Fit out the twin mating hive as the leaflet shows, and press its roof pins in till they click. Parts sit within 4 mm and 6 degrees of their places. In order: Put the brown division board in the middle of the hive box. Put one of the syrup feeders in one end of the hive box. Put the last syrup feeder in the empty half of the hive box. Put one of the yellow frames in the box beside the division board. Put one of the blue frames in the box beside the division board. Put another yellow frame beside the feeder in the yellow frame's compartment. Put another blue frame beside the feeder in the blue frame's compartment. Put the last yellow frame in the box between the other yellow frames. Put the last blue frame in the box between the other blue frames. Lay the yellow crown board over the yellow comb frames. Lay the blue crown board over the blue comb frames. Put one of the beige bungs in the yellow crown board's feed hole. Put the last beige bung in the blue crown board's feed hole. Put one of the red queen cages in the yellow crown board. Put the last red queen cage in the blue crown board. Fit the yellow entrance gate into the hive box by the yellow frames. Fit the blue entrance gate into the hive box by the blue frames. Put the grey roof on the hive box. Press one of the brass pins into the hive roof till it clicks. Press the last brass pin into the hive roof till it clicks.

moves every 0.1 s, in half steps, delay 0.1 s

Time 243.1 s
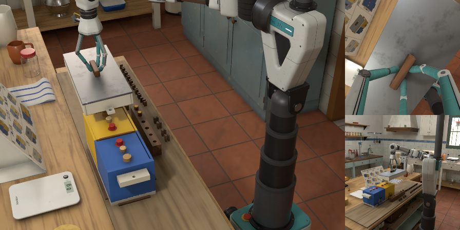C535 R426725649500600500594500535025t500486702i516513699m484513700e481675713

R563498352
R560508351
R561526353
R559542360499500498500
R554556376
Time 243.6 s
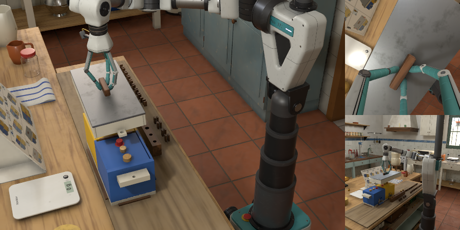C535 R438727617500600500594500535025t500486702i516513699m484513700e474677692

R545564398
R531554426
R522540453
R513518478
hold
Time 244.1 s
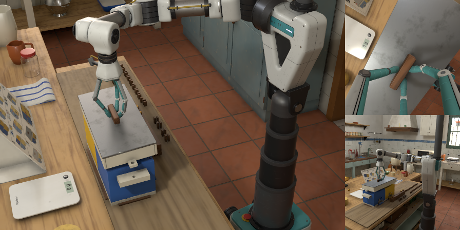C535 R446739598501600500594499535025t500486702i516513699m484513700e473683681

R504496499
hold
hold
R502496499500500503500
R503498500498498504500
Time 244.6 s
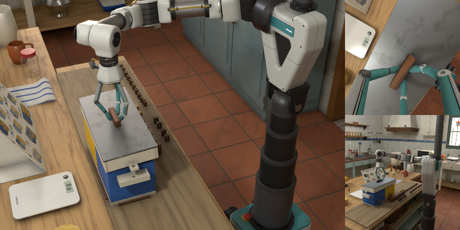C535 R446740598501600500594499535025t500486702i516513699m484513700e473683681

R503502500498498507500
R504506499
R504508499498498504500
R503508498
R502508499
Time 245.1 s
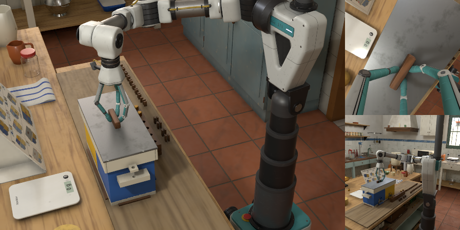C535 R446742598498600499593503536025t500486702i516513699m484513700e473684683

R503508498500500503500
R504508499
R504508499
R503508500
R504508499
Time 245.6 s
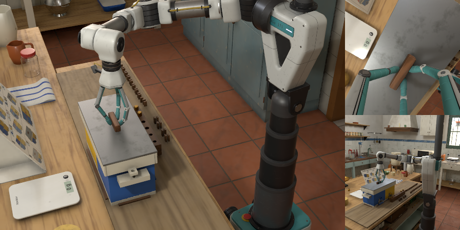C535 R446745598496600498593504537025t500486702i516513699m484513700e474685683

R504510499
R504508499
R504508499
R503506500
hold
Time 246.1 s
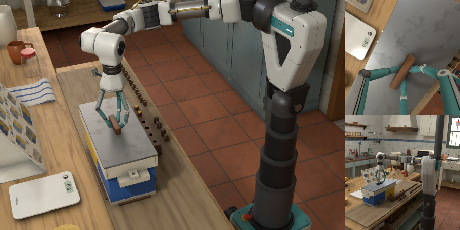C535 R446748598496600498593504537025t500486702i516513699m484513700e474687684

hold
Rt500488500i510506500m490506500
Rt500491499i512507500m487507500
Rt500492498i513507500m487507500
R503500498t500494499i509504500m491504500
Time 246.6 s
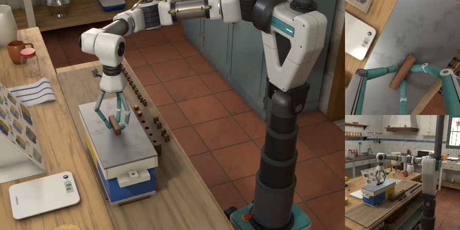C535 R446749598496600498593504537045t500477701i526518699m474518700e474687684

Rt500498499i502499500m498499500
Rt500501500i499497500m501497500
Rt500503500
R503498500t500503500
hold
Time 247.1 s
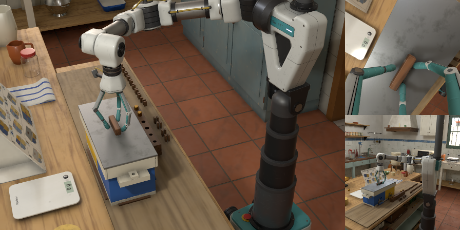C535 R446749598496600498593504537048t500477700i529518699m470517700e474687684

hold
hold
R504482499t500503500i499499501m502498500
R504466499i494496501m507496500
R503446500i490494500m510494500
R505436506499498498500i489493500m510494500
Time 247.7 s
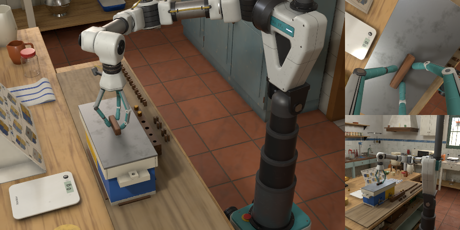C535 R446745598496600498593504537036t500480700i524514700m477513700e474685684

R508442534496492498500t500508497i491495497m508495497
R512454569492486496500t500518493i480488492m520489492
R517476615486478495500t500498501i500500501m500500501
R520494645482472493500t500491503i505503503
R525506665480470493500m491505504
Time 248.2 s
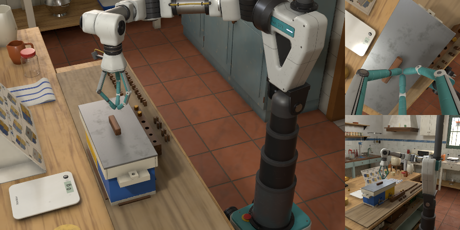C535 R448737614499600491588505547020t500484699i514508699m486508699e477683702

R527512668478468491500
R527518668478468494500
R528524665478468494500e614476660
R526540659478468497500e619464643
R524558650478470497500
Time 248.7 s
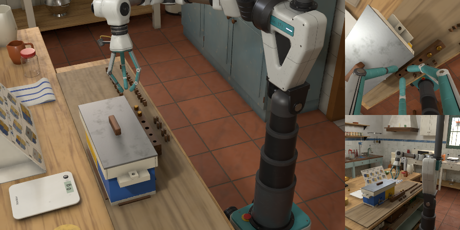C535 R453742649508597475575511565025t500481699i516510699m484509699e499681739

R522588634480474497500
R518608612484480499500
R513624580488484501500
R509624551493490500500
R506602528496494501500
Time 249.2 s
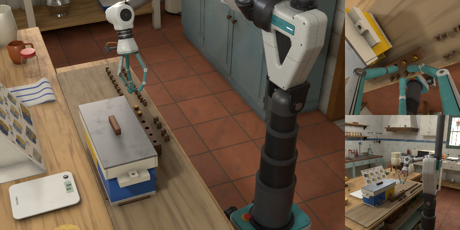C535 R457764671513593466565518574025t500481699i516510699m484510699e514676752

R503572513
R504538505
hold
hold
hold
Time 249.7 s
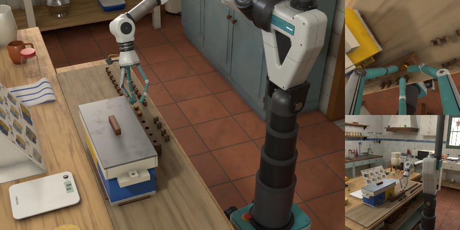C535 R457774673513593465564519574025t500481699i516510699m484510699e513677752

hold
R503510498
R505524496
R505536496
R503534498
R503524498
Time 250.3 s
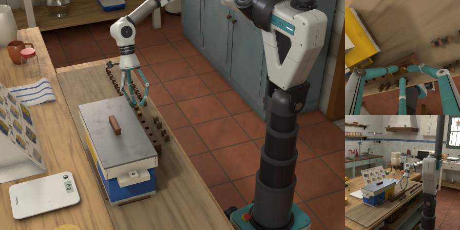C535 R457779672513593465564519574025t500481699i516510699m484510699e512679751

hold
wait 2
Rt500502500i500500501m502499500
Rt500504500i498499501m504498500
Rt500504500i498499501
Rt500504500i498498501m504498500
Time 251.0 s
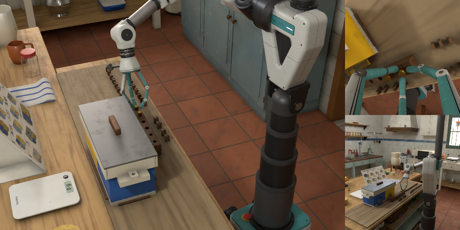C535 R457781672513593465564519574019t500484699i513508699m486508699e512680750

Rt500499500i502501501m504498500
Rt500499500m504497500
Rt500512496i487492495m513492494
Rt500525491i473484487m527484486
Rt500528488i466481483m533481482
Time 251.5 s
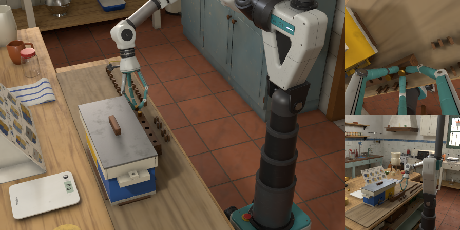C535 R457781672513593465564519574014t500486699i512507698m490506699e512680750

Rt500522491i473484487m526485486
Rm527484486
Ri472483487
Rt500522491i471482486m528483485
Rt500523491i470482485m529483485
R503494498t500524490i469481484m530482484
R503484498
R502468499t500525490i468480483m531481483
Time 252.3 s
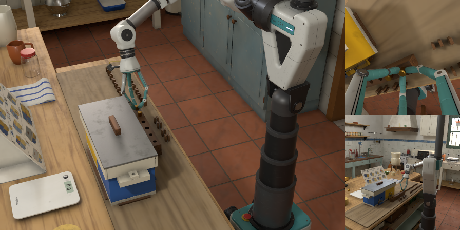C535 R457781672513593465564519574012t500487698i511507698m491506699e512680750

R502444499i467480483m532481483
R502424496t500526489i466480482m533480482
R496412491i465479482m533480481
R481404479t500527489i465479481m534479481
R456404458
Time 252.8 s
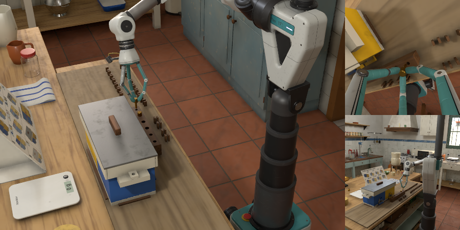C535 R457768672513593465564519574012t500488698i511507698m491506699e513676752

R432404437t500529487i462477478m537478478
R411412417e416538426
R402420408
R401434407
R410448415
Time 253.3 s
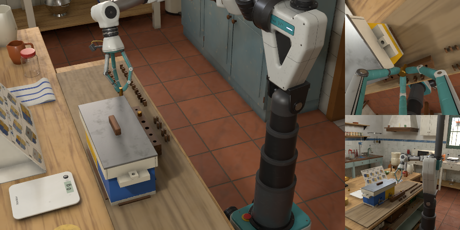C535 R440749657514593465564519574011t500488698i511507698m491507699e497683737

R432476434
R454504457
R479524479
R493530490
R500522497
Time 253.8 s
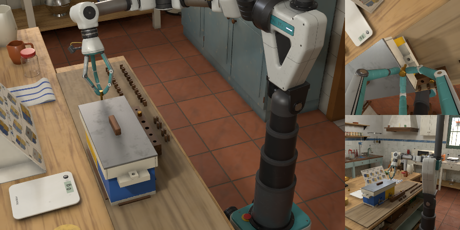C535 R427748646514593465564518574011t500488698i511507698m491507699e489687725

hold
hold
hold
hold
R503498500503500500500
R503498498506500501500
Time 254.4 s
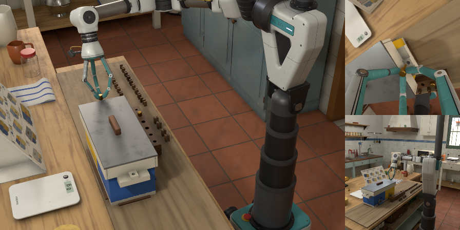C535 R427750645513593465564519574011t500488698i511507698m491507699e489687725

R503500498507500500500
R502500496508500501500
R502500496508500501500
R502500496508500501500
R503498498508500501500
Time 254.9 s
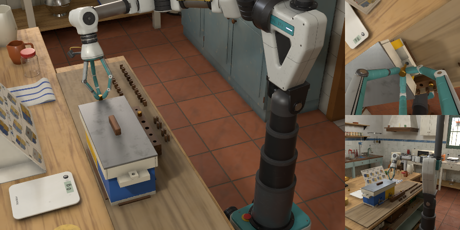C535 R427751645513595470564515575011t500488698i511507698m491507699e487687723

R503500498510500503500
R503502498508500501500
R503508498507500500500t500528488i461477477
R503510498
R503512498
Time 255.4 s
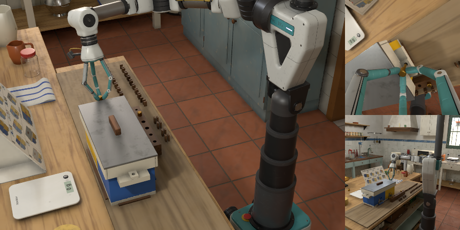C535 R427752646513596476564511576011t500488698i511508698m491507699e486687721

R504510499501500502500
hold
R503500500
hold
hold
R503502498
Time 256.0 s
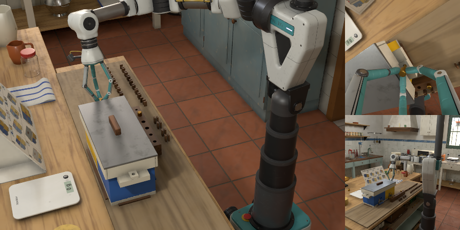C535 R427755646512596477564510576011t500488698i511508698m491507699e486687721

R503508498
R503516498
R503518500
R503524500m536479479
R501528502
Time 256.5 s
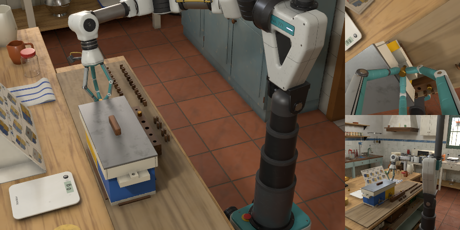C535 R427757646512596476564511576011t500488698i511507698m491507698e486688720

R500526500
R503528500
hold
Rt500530487i464477480m536478480
hold
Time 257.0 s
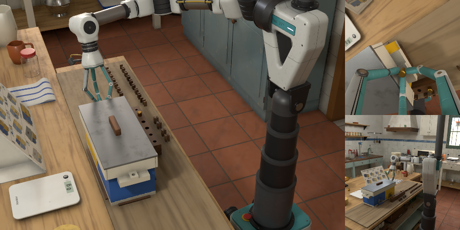C535 R427758645512596476564511576011t500488698i510507697m490506698e486689720

hold
R504530502
R504534502
R504536502
hold
hold
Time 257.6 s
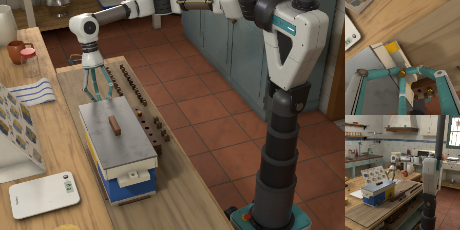C535 R427759646512596475564512576011t500487698i509507697m490506698e486689720

R503532500
hold
R503528500
R503532500
R503538500
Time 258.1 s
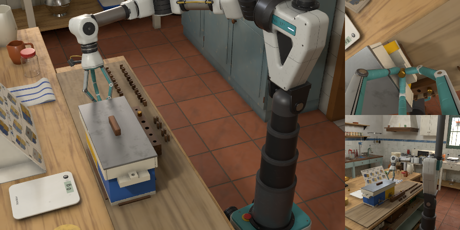C535 R427760646513596475563511576011t500487698i509507697m490506698e486689720

hold
hold
hold
R503526500
hold
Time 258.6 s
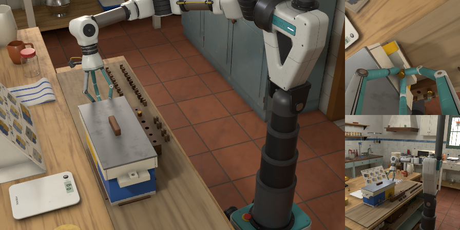C535 R427761646513596475564511576010t500487698i507507695m491507698e486690720

hold
R503518500
R503510500
R503504500
R503496500
hold
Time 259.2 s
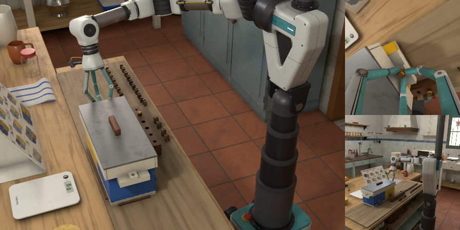C535 R427761646512596476564511576011t500487698i508507696m491508698e486690720

hold
hold
Rt500516494i482488492m519487491
R503498500t500501500i499500500m500500501
Rt500499500i501500500m499500500
Rt500499500i501501500m499501500
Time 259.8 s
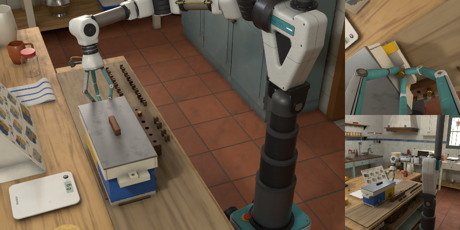C535 R427761646512596476564511576014t500485699i509508697m489509699e487689720

hold
Rm500500499
Rt500500499
hold
R503496500
R502496503t500501500m500499500
hold
R501498504
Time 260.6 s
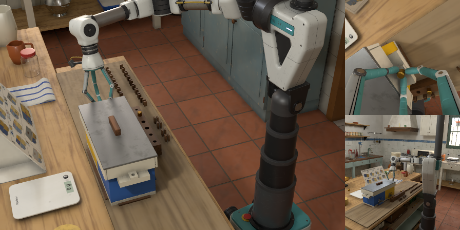C535 R427761646512596477564510576017t500484698i510508696m488510699e487689721

Rm502499499
hold
Rt500502500
hold
hold
Rm502498499
Rt500502499
hold
hold
Rm503498500
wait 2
R500490507m502497499
R498478514m502497499
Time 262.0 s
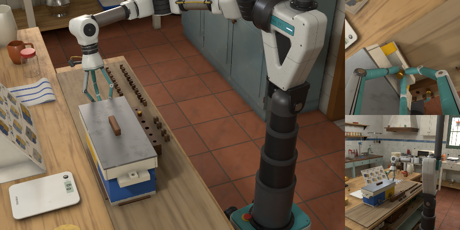C535 R426761647512596477564510576016t500484698i510508696m489510699e487689721

R494454525t500503499
R492430529
R492418526t500500501i501500500m498501500
R500418520501496502500t500497502i504501502m495502501
R517430512506486505500t500496501i505501502m495502501
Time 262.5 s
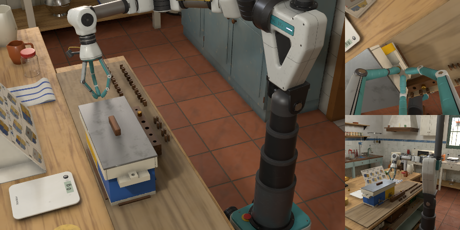C535 R424750652512596476564511576014t500486698i510508697m489508698e487685723

R536444508514472512500t500496501i505501502m496501501
R563464507522454519500
R583480507530440523500
R598496510537428522500
R604508508543422520500
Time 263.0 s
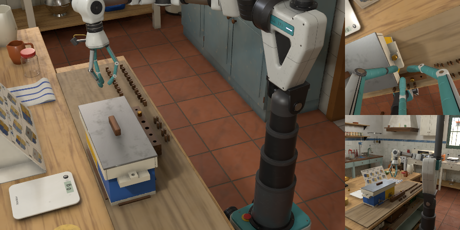C535 R434741655505600492539505592024t500481699i515509699m485509699e490680727

R606534510545420513500m499500500
R603560510547422509500
R593594510544432504500
R579616508538442501500i501500501e491528482
R560624507529458498500
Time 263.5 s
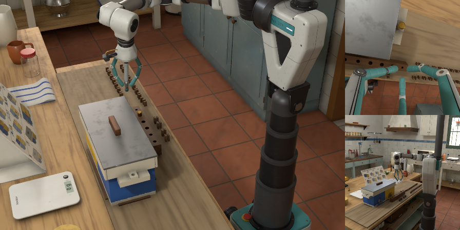C535 R454753660491597524485475596024t500481699i516509699m484509699e489683726

R544616504520470497500
R530590503513482497500
R518562501509488498500
R510530500
hold
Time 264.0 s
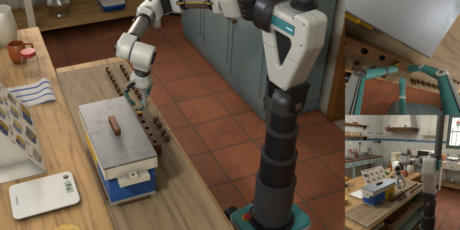C535 R461773661487593535467463587025t500481699i517509700m484509699e487689722

hold
hold
R503512498
R502526496
R502536496
